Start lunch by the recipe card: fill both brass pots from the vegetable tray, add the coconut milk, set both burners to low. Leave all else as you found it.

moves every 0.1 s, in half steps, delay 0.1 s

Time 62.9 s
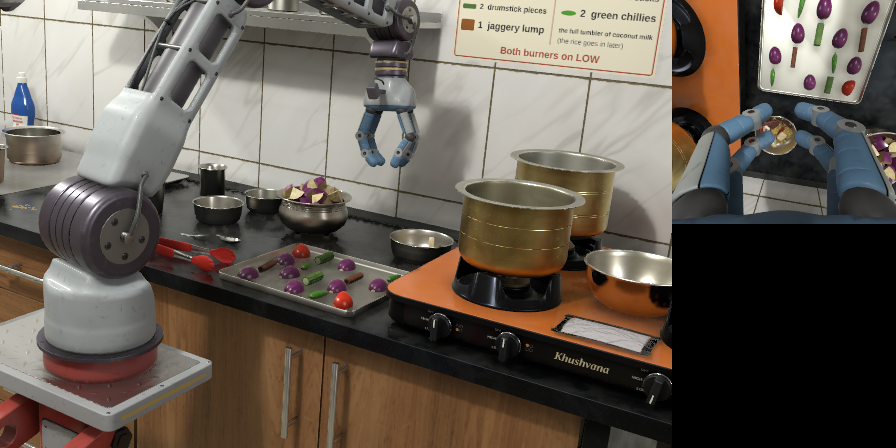C515 R524576630500599483411507545024t518480647i518520646m482520646r482480646e463494571

R420572507490514515500
R428580509490514515500
R436584508492514516500
R448592505494510512500
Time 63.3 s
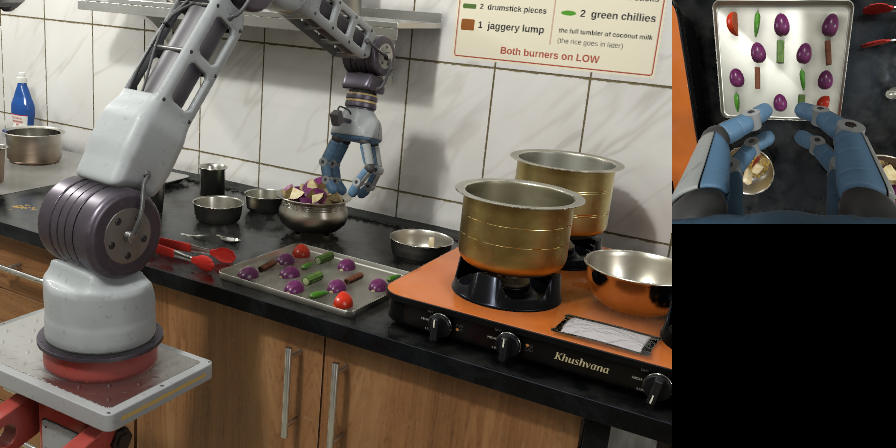C515 R508593632487596477416501554024t518480647i518520646m482520646r482480646e462496577

R459594502497506505500
R474580503
R488556501
R497530501
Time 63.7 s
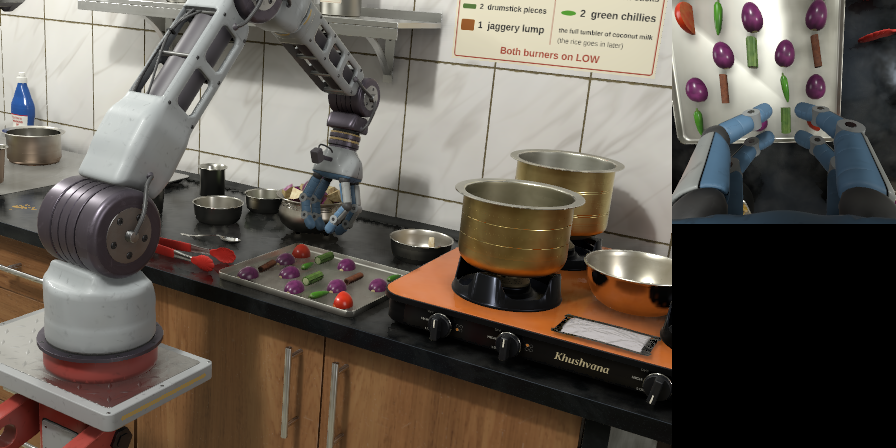C515 R502609632484596476417500556024t518480647i518520646m482520646r482480646e464500582

hold
hold
hold
hold
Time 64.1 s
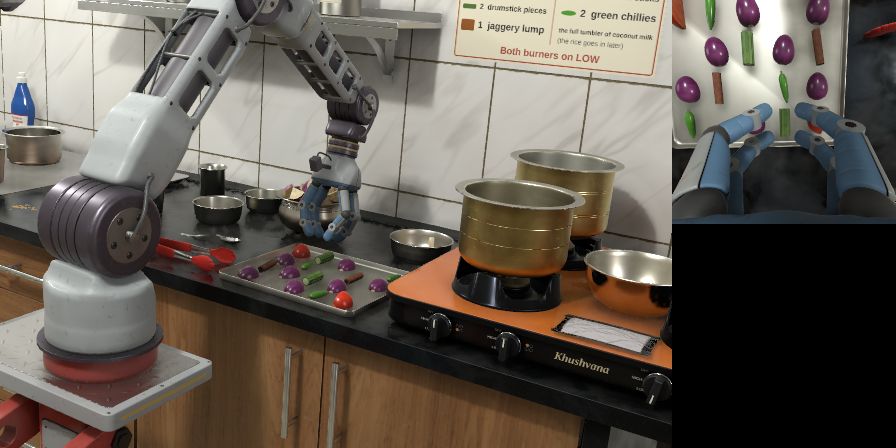C515 R502610632484596476417500556024t518480647i518520646m482520646r482480646e464500582

hold
R500516500
R501530503499502502500
R501542503
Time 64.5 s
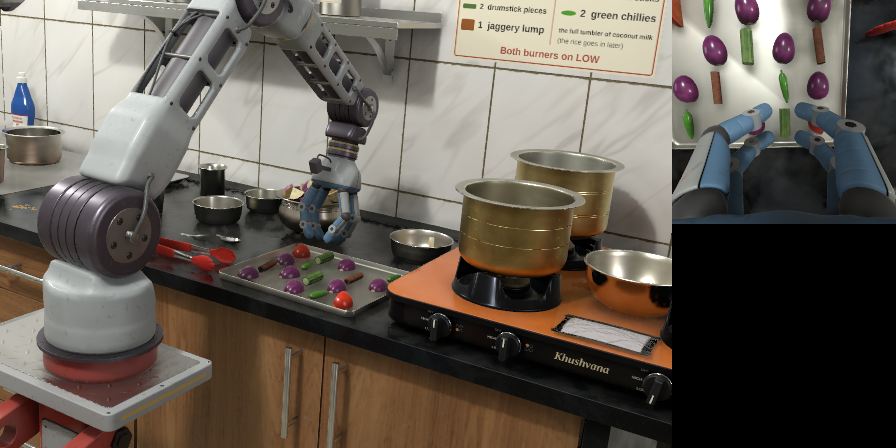C515 R502614632483596476417500556024t518480647i518520646m482520646r482480646e465502583

R501542503
R499536502
R498526499
R500514500
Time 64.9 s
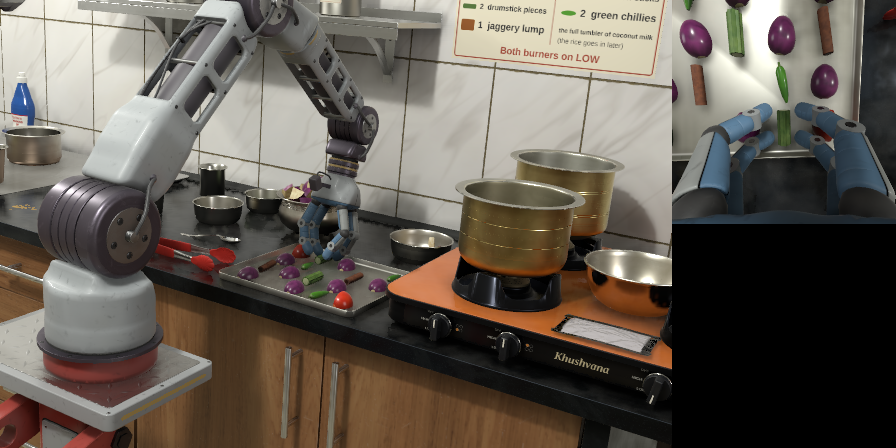C515 R502621633483596476418500557024t518480647i518520646m482520646r482480646e467505586

Rm500500501
Rr500500501
Rr500499501
hold
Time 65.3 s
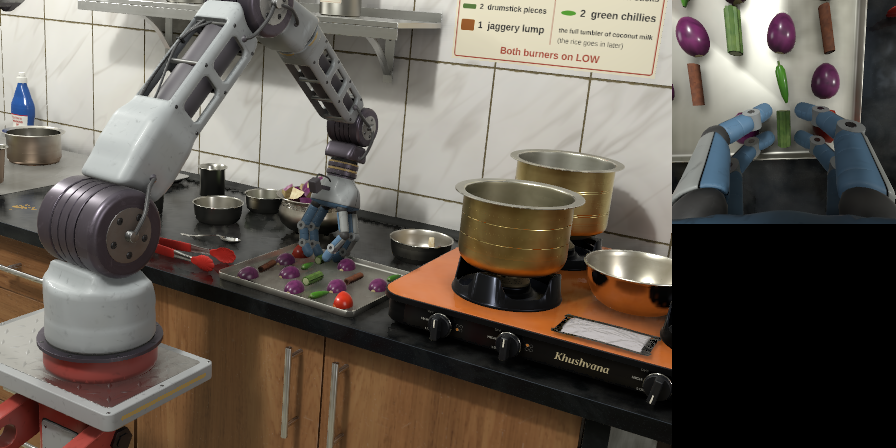C515 R502621633483596476417500556024t518480647i518520646m482520646r482480646e467505586

Rt500503500i500498500m500499501r500501501
R499506497t500505500i500495500m500495501r500504501
R497506496t500505500m500496500
R497506496t500505500i500495500m500495500r500505500
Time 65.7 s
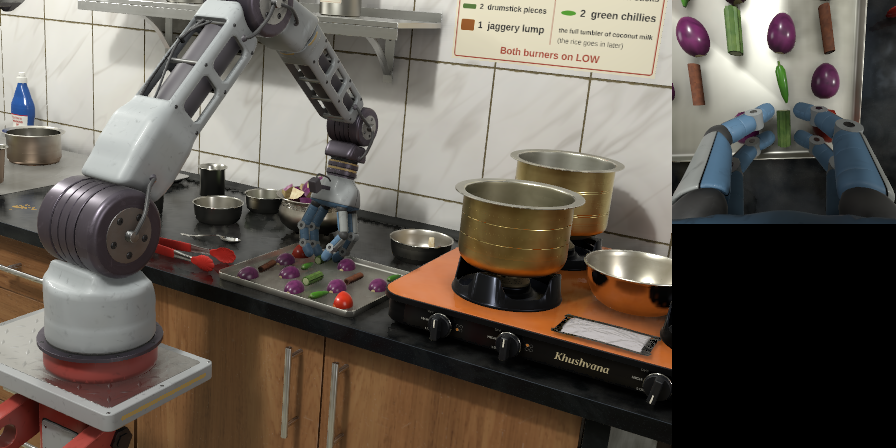C515 R502621632483596476417500556016t518484647i518516646m482518647r482482647e467504586

R497506496t500505500i500495500m500495500r500505500
Rm500495500r500505500
Ri500497500m500496500r500504500
Rt500502499i500497499m500496499r500504499
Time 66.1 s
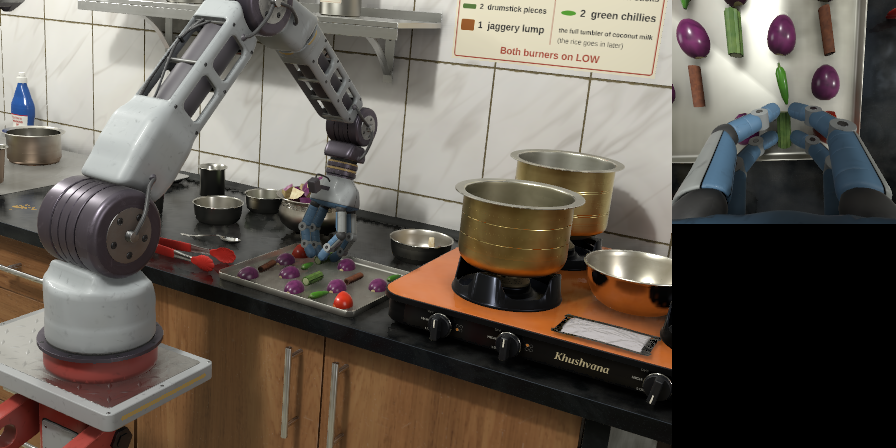C515 R501621632484596476418500557007t518489647i518512646m482515647r482485647e467504586

R499502497t500505497i500492496m500491496r500509496
R499492497t500505497i500492496
R498478499
R500460500i500497499
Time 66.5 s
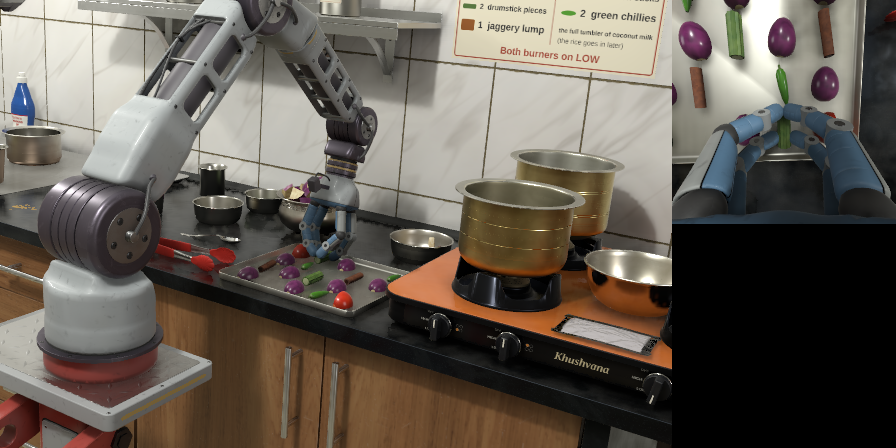C515 R501619632483596476418500557000t518493644i518506644m482513646r482486646e466503585

R502454501t500498501i500503501m500497499r500503499
R502458501
R500472500t500499501i500502501m500496499r500504499
R500486500t500503499i500496499m500491497r500509497
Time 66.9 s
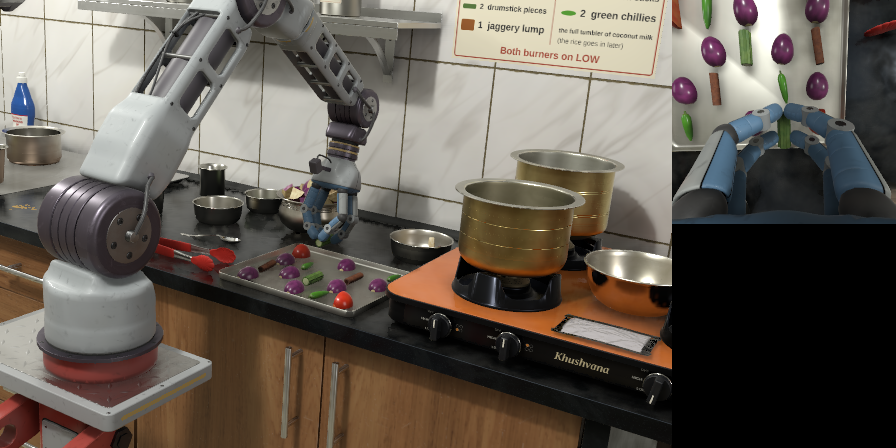C515 R501610632483596476417500556001t518491645i518508644m482514646r482486646e464500582

hold
hold
Rt500501500i500499500m500494498r500507498
Rt500498501i500502501m500497499r500503499
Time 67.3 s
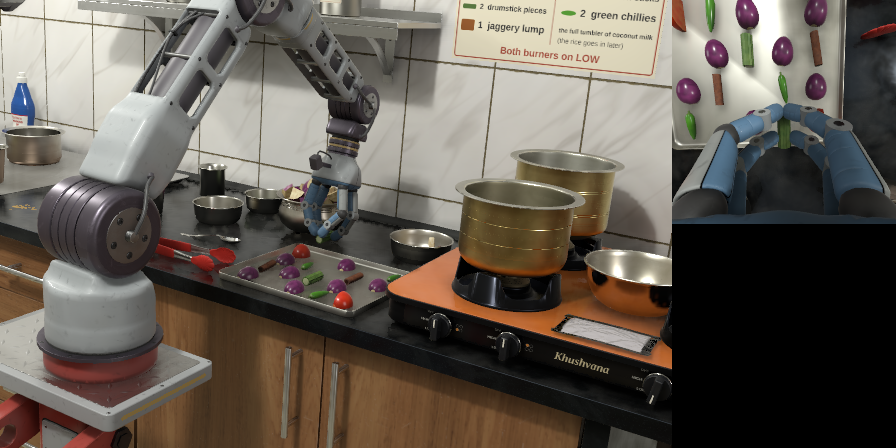C515 R501610632483596476417500556000t518493645i518506644m482513646r482486646e464500582

hold
Rt500501499i500498499m500493497r500507497
Rt500503499i500496498m500491497r500509497
hold
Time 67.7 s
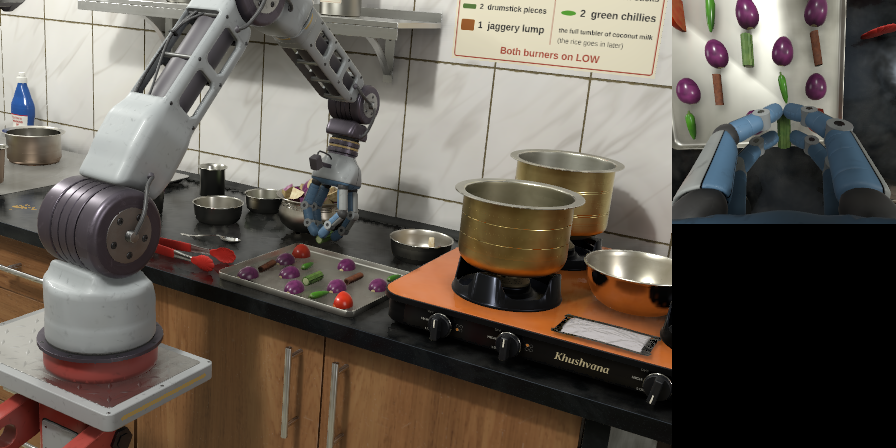C515 R501610632483596476417500556000t518492645i518506644m482513646r482486646e464500582

Rt500502499r500509497
Rt500498501i500503501m500497499r500503499
hold
R500498500t500499500i500501500m500495498r500505498
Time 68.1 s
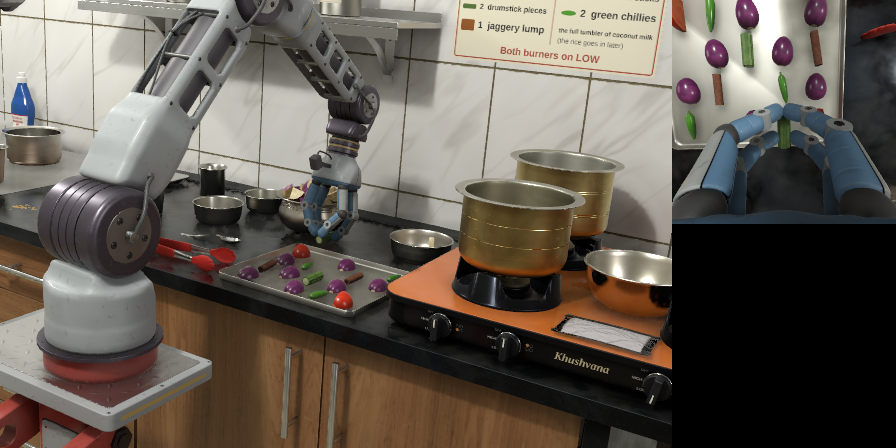C515 R501610632483596476417500556000t518491645i518508645m482514646r482486646e464500582

R503484499502498496500t500503498i500496498m500491496r500509496
R510464498504496493500
R529440497507490490500m500492497
R549426496508486488500t500501500i500499500m500494498r500506498
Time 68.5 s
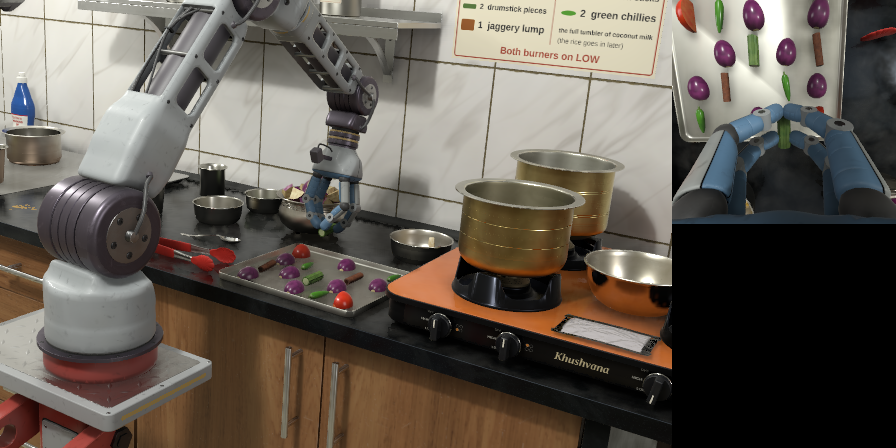C515 R504603632488597478415502553000t518493644i518506644m482513646r482486646e462497579

R564418494509484487500t500498501i500502501m500497499r500503499
R571424493510484485500
R579428491510484485500t500501500i500498500m500493498r500507498
R582430492508484484500t500503499i500496499m500491497r500509497
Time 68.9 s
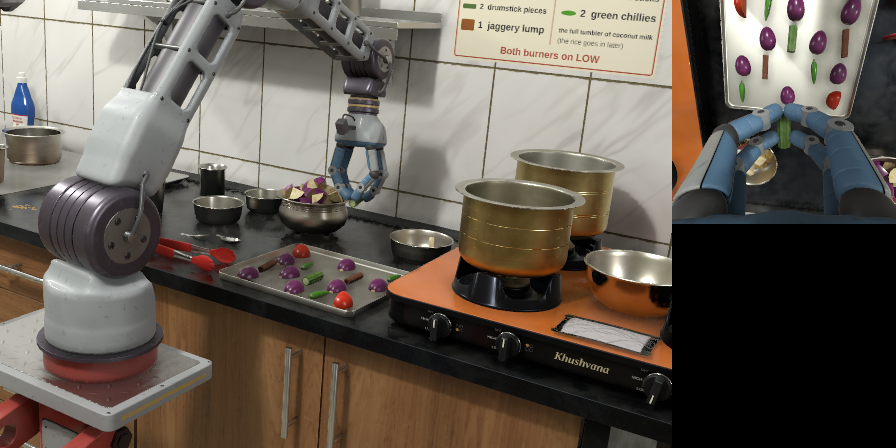C515 R520586630500599485410507544000t518491645i518507644m482514646r482486646e461493572

R585436492508484484500i500496498
R585438492511484483500m500492497
R589440492511484483500t500498501i500503501m500497499r500503499
R591442492510484485500i500503501
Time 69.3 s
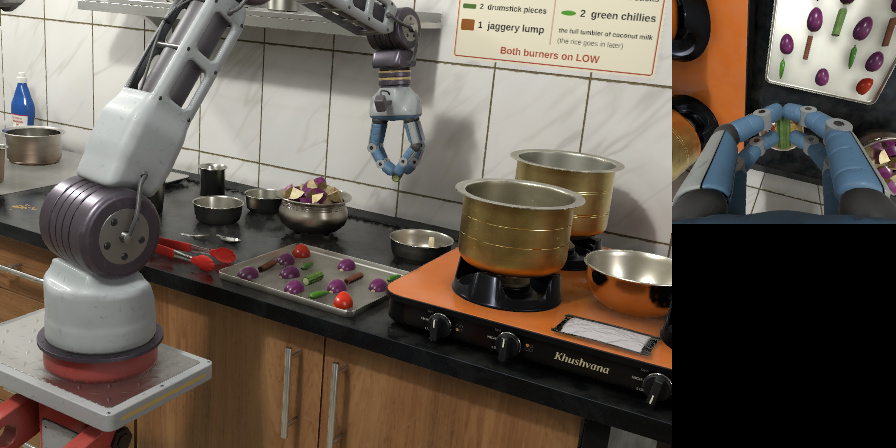C515 R538573629513599492407515534000t518492645i518507644m482513646r482486646e464493568

R594448492510486485500t500499500i500501500m500496498r500505498
R595452490511486483500t500503498i500496498m500492496r500509496
R595456490509484482500
R597458491509484482500m500492497r500509497
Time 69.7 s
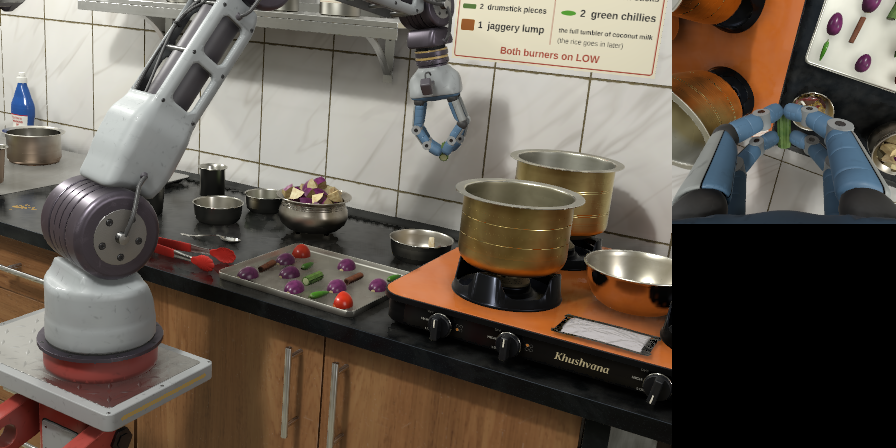C515 R559563627524597501406523524000t518493644i518506644m482513645r482486646e470495566

R598462492511484483500t500501500i500499500m500494498r500506498
R601468491510484485500t500498501i500502501m500497499r500503499
R604474490510484485500
R604482490511484483500t500501500i500499500m500493498r500507498
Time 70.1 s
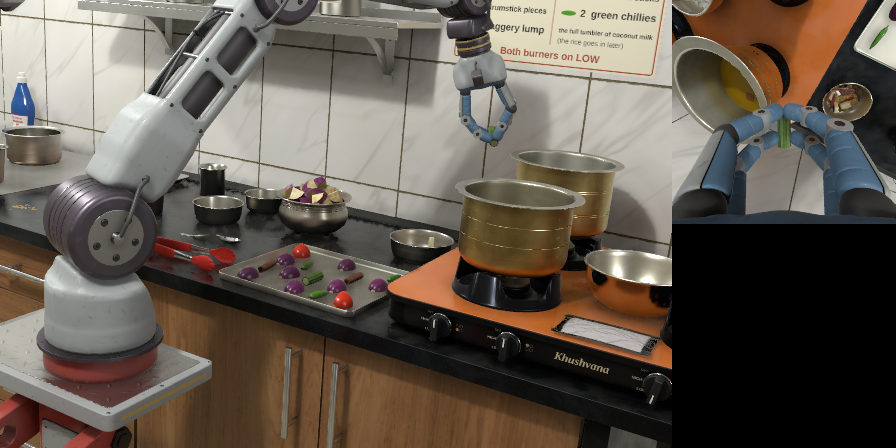C515 R581555625534593512406532515000t518491645i518507644m482514646r482486646e480501565

R604492490511486483500t500503499i500496498m500491497r500509497
R606506491510486485500
R600530493505490489500
R591550492t500501500i500499500m500494498r500506498
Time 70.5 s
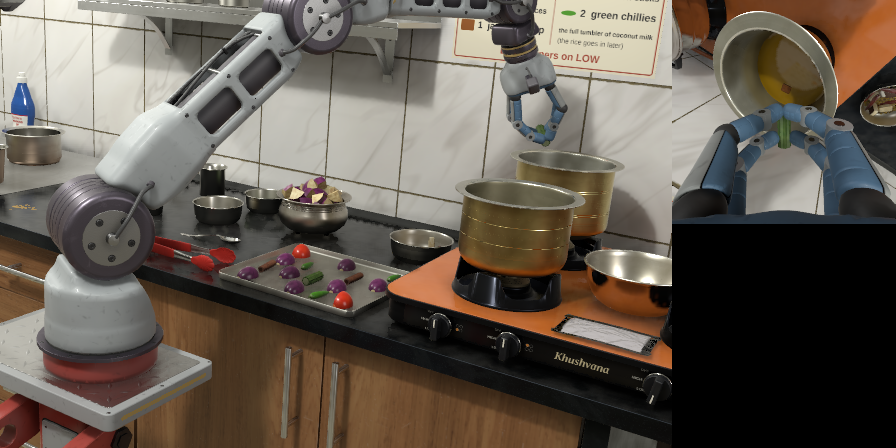C515 R603556623541589521409540508000t518493645i518506644m482513646r482486646e494512565

R572572496t500498501i500503501m500497499r500503499
R549586496
R525580499t500501499i500498499m500493497r500507497
R512564499t500503499i500496499m500491497r500509497
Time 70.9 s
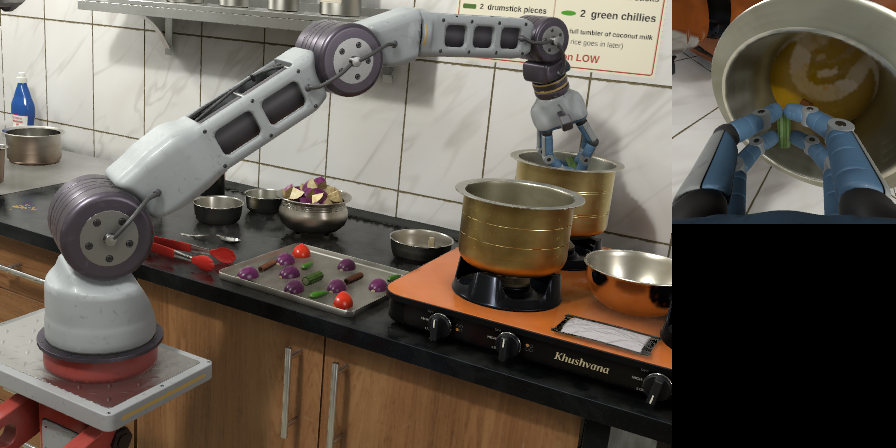C515 R614573622542589521409541508001t518491645i518508644m482514646r482486646e503523567

R503534499
Rt500502499i500497499m500492497
R498500499t500500499i500499500m500494498r500506498
Rt500498500i500502501m500497499r500503499
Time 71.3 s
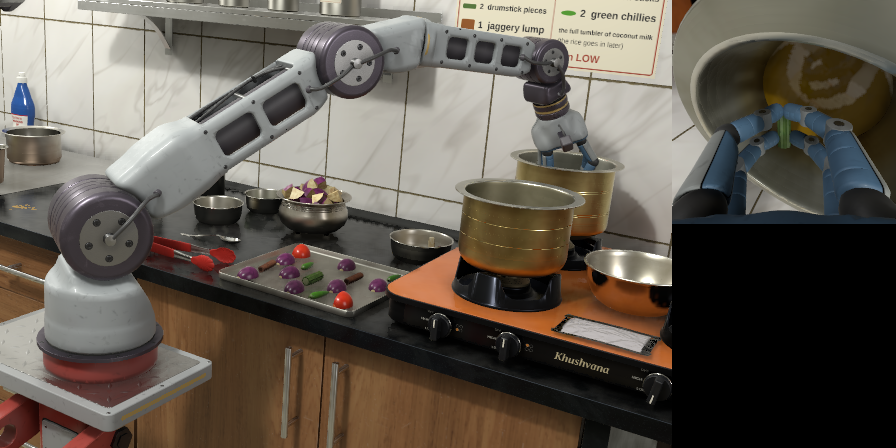C515 R614577622542588521409541508000t518493645i518506644m482513646r482486646e503523567

R500500500
Rt500502499i500498499m500493497r500507497
Rt500503499i500496498m500491497r500509497
Rm500492497
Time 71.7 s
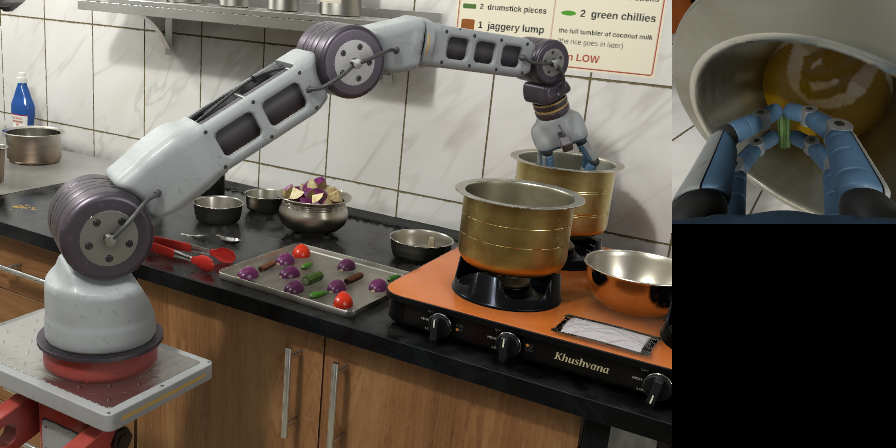C515 R614577622542588521409541508000t518492644i518506644m482513646r482486646e503523567

R500498500t500498500i500502500m500496498r500504498
R500496500t500489502i500511502m500505500r500496500
R500496500t500484502i500517502m500510500r500490500
R500496500i500515502m500510501r500490501
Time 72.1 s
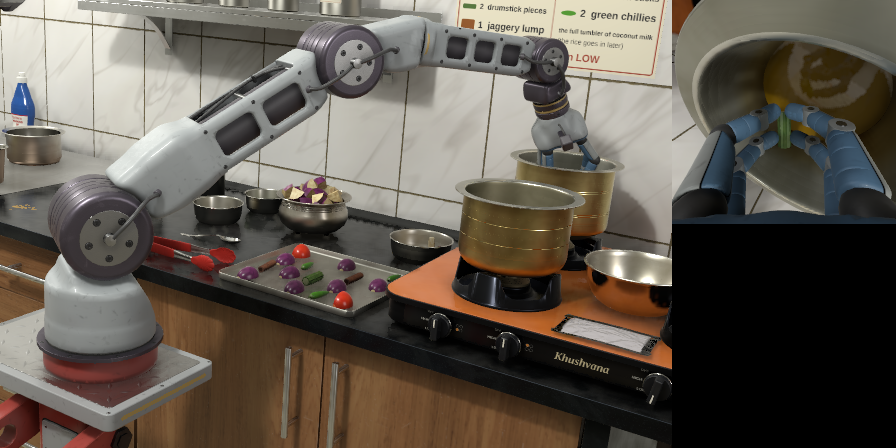C515 R614577622542588521409541508015t518483646i518515646m482517646r482483646e503523567

R500496500
R500492500
R498476499r500499500
R494452499
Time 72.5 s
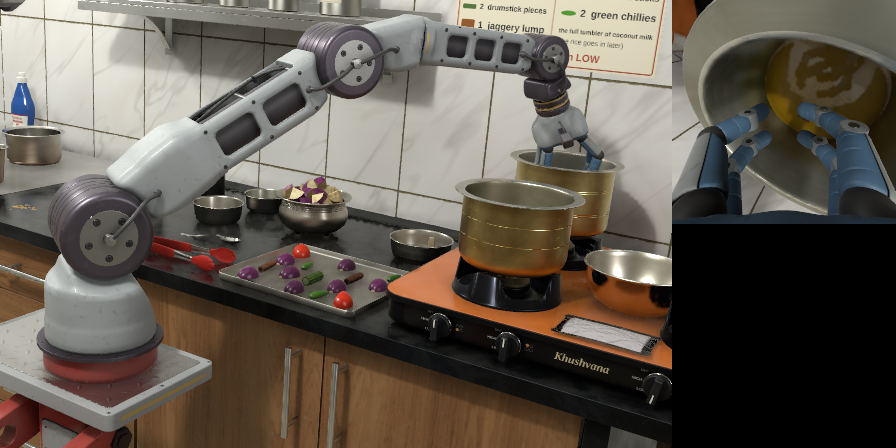C515 R614574622542588521409541508031t518476646i518523646m482524647r482476647e503523567

R481426497499502502500
R464412495498504504500
R438416489496508507500
R416436484492512512500t500501500i500499500m500498500r500502500
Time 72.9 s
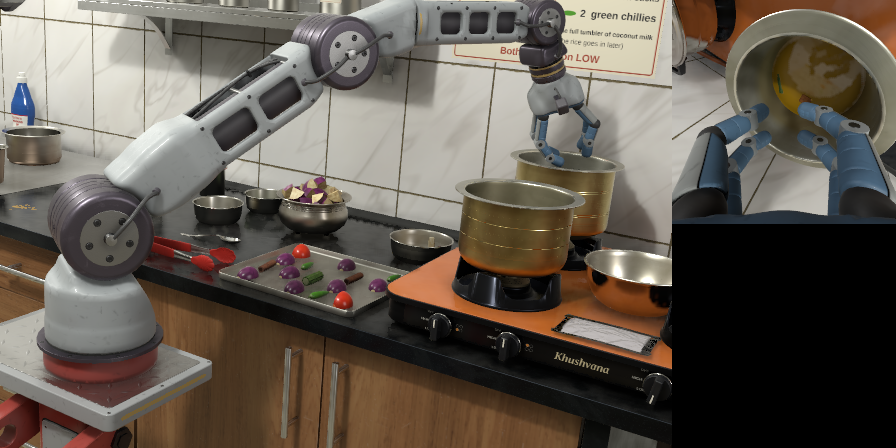C515 R607558621540590519408539511031t518476646i518524646m482524647r482476647e498517566

R401460483490514515500t500501500m500499500r500501500
R395482482489516517500t500504499i500494498m500494498r500506498
R391500481489516517500t500501500i500499500m500499500r500501500
R392514483489514517500
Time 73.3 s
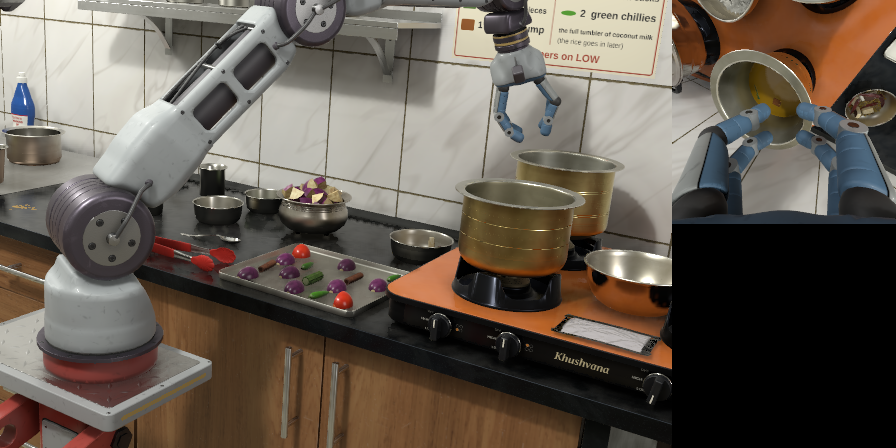C515 R584553617532594508406530519025t518479646i518520645m482520646r482480646e483502563

R394524484489514517500t500502499i500496499m500496499r500504499
R395532482489516517500t500500501i500500501m500500501r500501500
R397536482489516517500t500501500i500499500m500499500r500502500
R399540482489516517500t500504500i500495499m500495499r500505499
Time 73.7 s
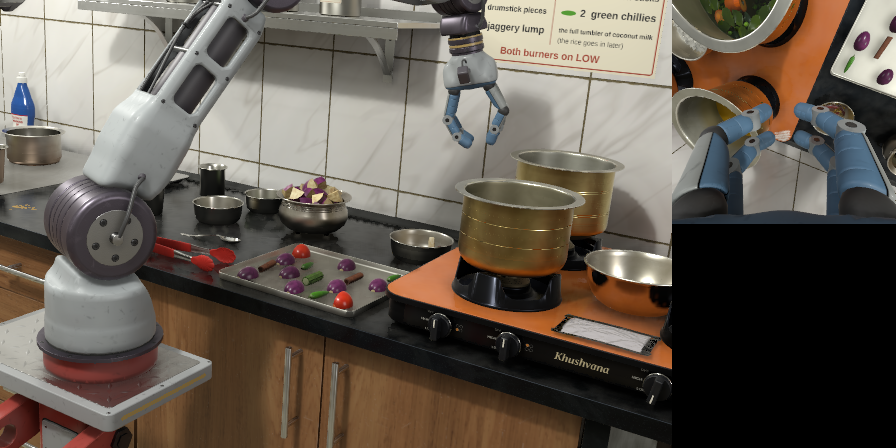C515 R562559613521598498406521527025t518479646i518520646m482520646r482481646e471492560

R401546483489514517500t500501500i500499500m500499500r500499500
R401550483489514517500i500501501m500501501r500498501
R403554484489516517500m500503501r500497501
R405554483489516517500
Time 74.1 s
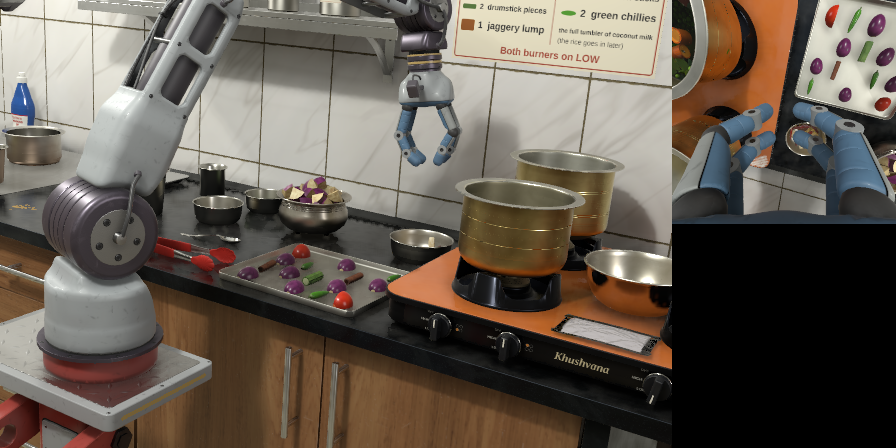C515 R540570609510599489408513536022t518480646i518519647m482519647r482480646e462488558

R409558485489516517500
R411562486490516515500
R412566484490514515500
R414568483489514517500
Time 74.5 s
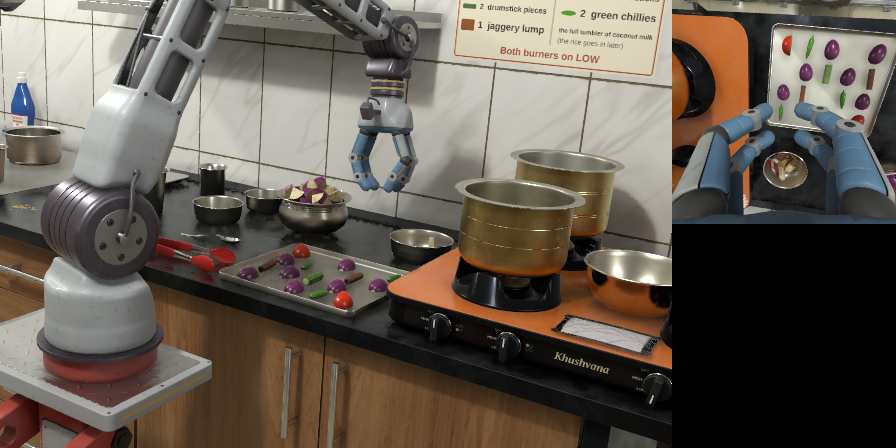C515 R520583606497598481411506546023t518480646i518520647m482520647r482480646e457486558

R417572487489516517500
R421578487492516516500
R428582488495510511500
R438584489497504505500
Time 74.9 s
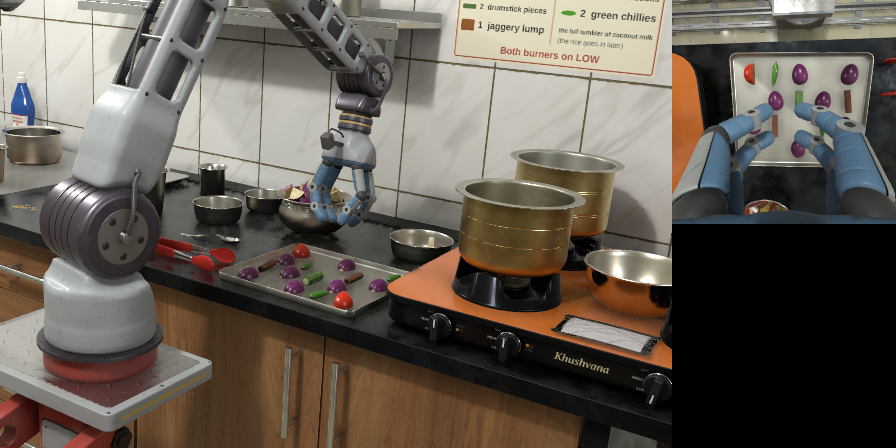C515 R503599603485596476416501554023t518480646i518520647m482520647r482480646e457487561

R456572493
R476554494
R490530497
hold
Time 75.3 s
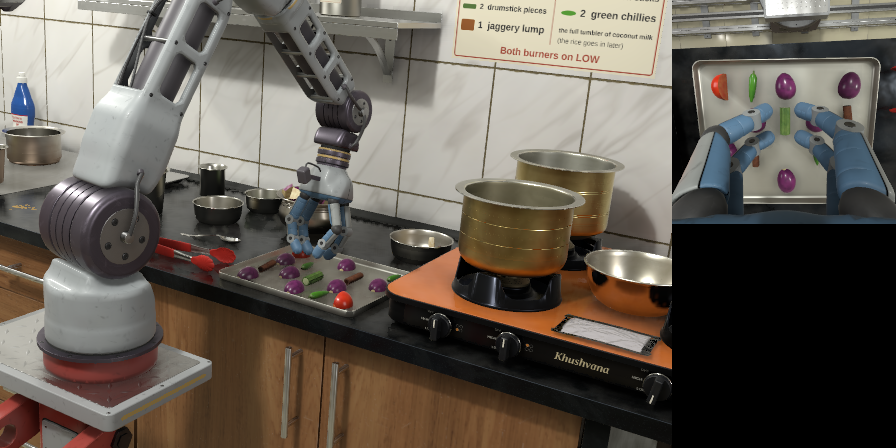C515 R497611602484596476416500555023t518480646i518520647m482520647r482480646e458489564

hold
R502500501
hold
hold
